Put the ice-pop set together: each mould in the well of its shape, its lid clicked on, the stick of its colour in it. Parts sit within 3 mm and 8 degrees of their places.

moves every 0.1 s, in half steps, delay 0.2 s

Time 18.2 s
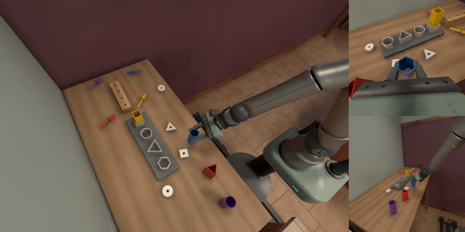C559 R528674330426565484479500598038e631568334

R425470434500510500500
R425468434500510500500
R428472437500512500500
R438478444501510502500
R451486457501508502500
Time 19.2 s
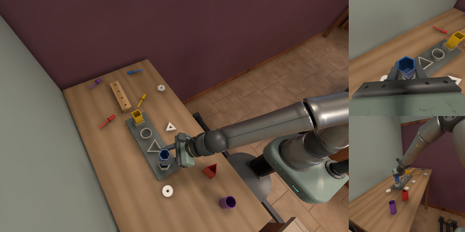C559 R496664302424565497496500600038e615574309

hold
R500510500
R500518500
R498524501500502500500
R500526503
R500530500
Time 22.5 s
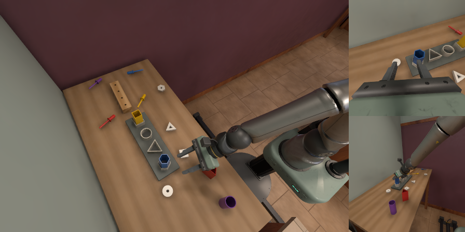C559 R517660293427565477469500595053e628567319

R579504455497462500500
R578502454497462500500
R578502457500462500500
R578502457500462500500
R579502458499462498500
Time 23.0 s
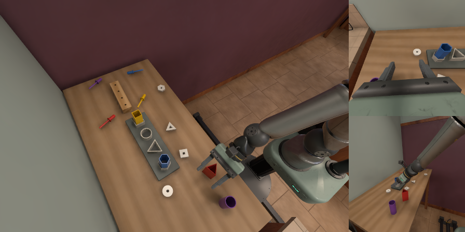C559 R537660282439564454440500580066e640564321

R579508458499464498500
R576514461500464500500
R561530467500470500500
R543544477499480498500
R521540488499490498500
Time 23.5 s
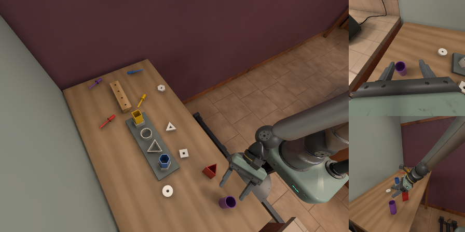C559 R560663270460564435415499552066e648562318

R509528498500496500500
R501516502
hold
R500500500
hold
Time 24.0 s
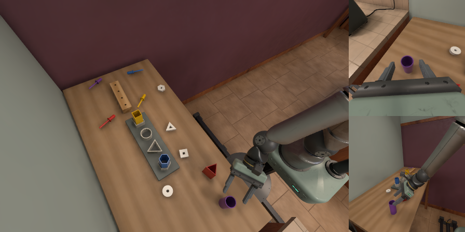C559 R564671268465564432411500546066e642563320

R499500498
R498508494
R495518491e473506514
R492526486e461510518
R489532483e456514515
R491534479
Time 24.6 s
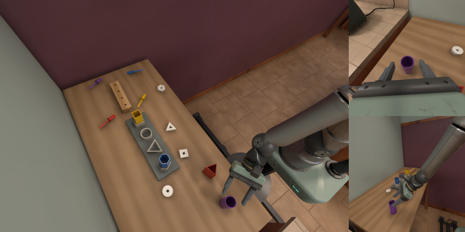C559 R564673266465564432411500546066e639564322

R491532482
R492524486
R494518492
R499508496
hold
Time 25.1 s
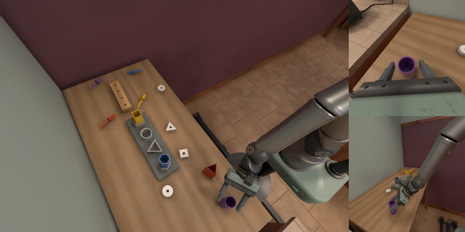C559 R561682262465564432411500546066e627568324

R500500500
R500500500500500500470
hold
R500500500
hold
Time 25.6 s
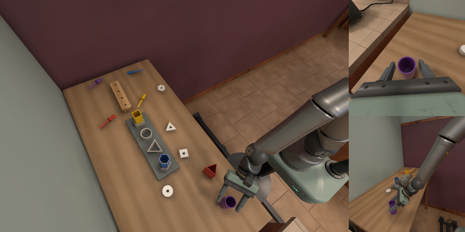C559 R561682261465564432411500546048e625569324

hold
R500500500500500500492
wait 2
R498486501
R497468502
R486446511500504500500
R470430524500508500500
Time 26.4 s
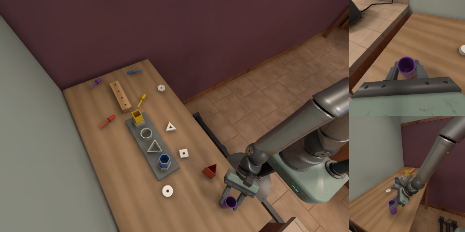C559 R561682261465564432411500546041e627568324

R454424539500512500500
R446428548500514500500
R440432553500516500500
R434438555500516500500
R427450560500518500500
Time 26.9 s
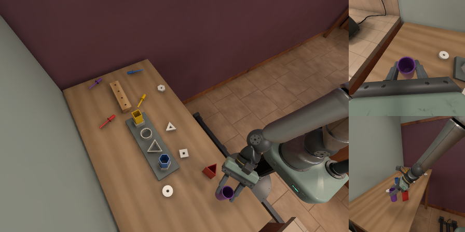C559 R552663269459565436416500554041e641564321

R424464565498520501500
R422480569498522501500
R419492572500522500500
R416498571500522500500
R418500570500522500500
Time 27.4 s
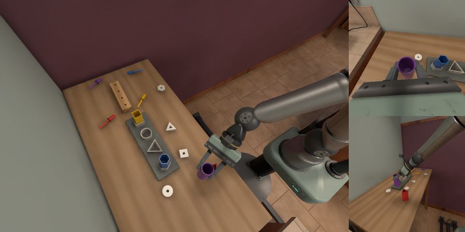C559 R531651286448564444426500568041e638564324

R420500570500522500500e452520530
R419500572501522502500
R419502572501522502500
R419506569500522500500
R420512570500522500500
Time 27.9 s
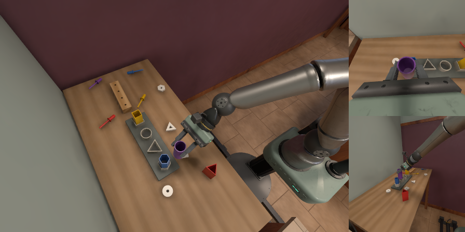C559 R508651306438565455442500581041e624570331

R420520570501522502500
R425528567500520503500
R430534563498520501500
R439536555500518500500
R449532542500512500500
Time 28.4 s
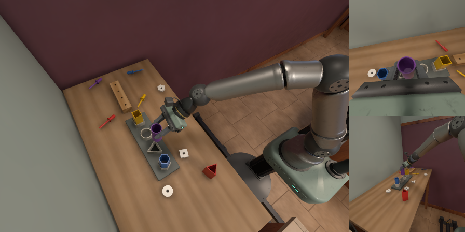C559 R486655326430565469459500591041e608579335

R470524526501508502500
R486520514
R495510504500502500500
hold
hold
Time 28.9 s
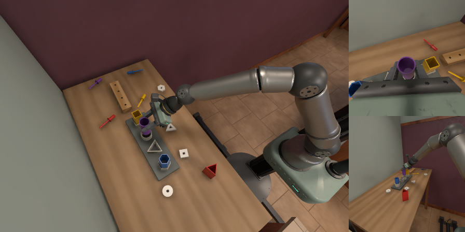C559 R474663336427564477469500595041e598588337

hold
hold
R502510499
R500520500
R498526501
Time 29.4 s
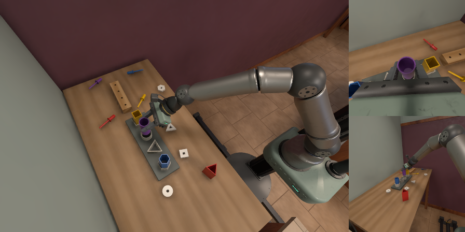C559 R474664336427565477470500595041e598588337

R500526500
R500528497
R500530500
R500530500
R500528500
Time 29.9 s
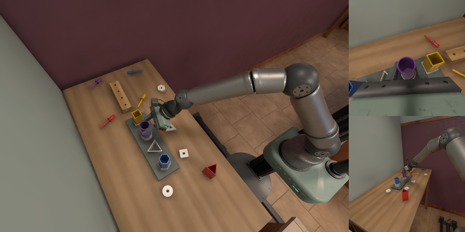C559 R474671336427565477470500595041e596590340

R500518500
R500512500
hold
hold
R500502500500500500514
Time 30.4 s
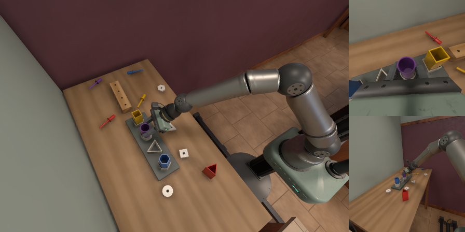C559 R474677336427565477470500595041e595593343

hold
R500500500
hold
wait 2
R506484501
R511468504
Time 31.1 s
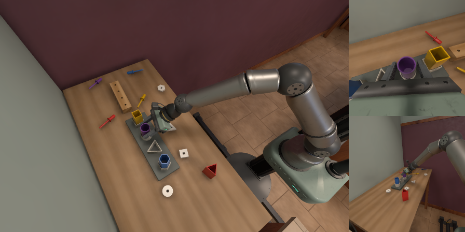C559 R474677336427565477470500595055e595593343

R517450505
R519442505
R517450502
R516466498500496500500
R532480480500484500500e529480511
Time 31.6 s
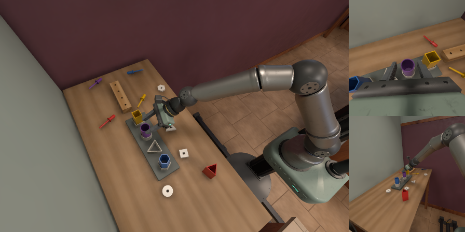C559 R478665337427564477470500595055e600587340

R558484467500474500512e539476520
R575492459500468500500e546474520
R580498452500464500500e542476515
R584500452500462500500e539478510
R584500452502462499500e538480506
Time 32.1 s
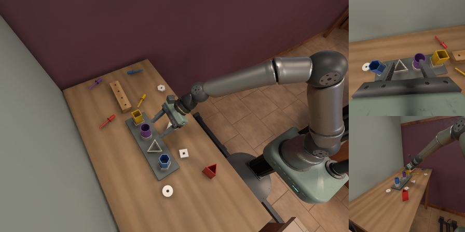C559 R492661329433564462451500587067e609580342

R584500452500462497500
R585502453499460498500
R585500453500460500500
R585500453500462500500
R587500452499462498500
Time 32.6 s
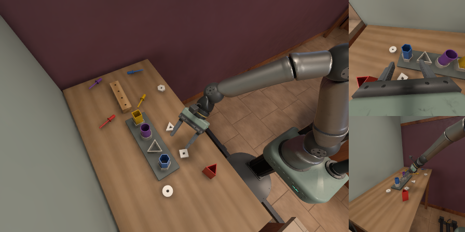C559 R513661318449565443425500567067e619575343

R587502455499462498500
R587508455502462499500
R583514457502464499500
R567530465499470498500
R547544476499478498500
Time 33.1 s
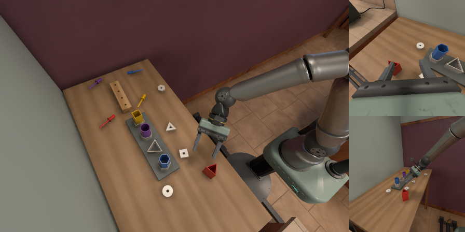C559 R540662304475565429406499533067e627570340

R524540489
R508528497500496500500
R500516500
hold
hold
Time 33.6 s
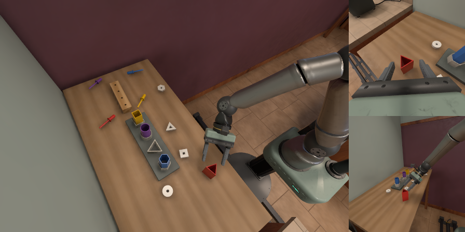C559 R548671299485565426402500520067e625572341

R499508496
R499518488
R496526482e483510514
R495532481
R495534481
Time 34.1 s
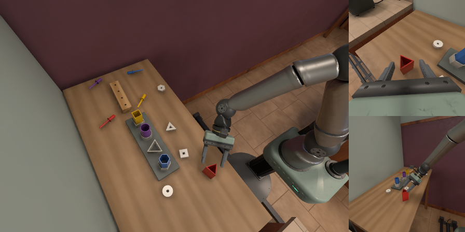C559 R548674298485565426402500520067e623573342

R497532480
R498524484
R499516488
R499508493
hold
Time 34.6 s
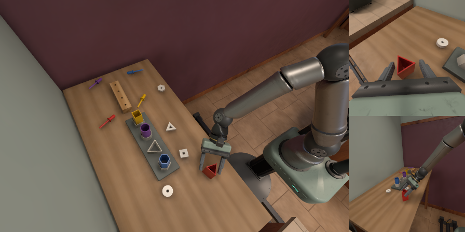C559 R547682293485565426402500520067e617576345

hold
R500500500500502500470
hold
hold
hold
hold
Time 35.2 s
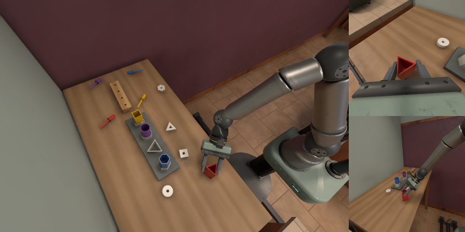C559 R547682292484565426402500521050e616577345

R500500500500500500493
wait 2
R500484500
R500464500
R500438500
R498414501
R491402505500506500500
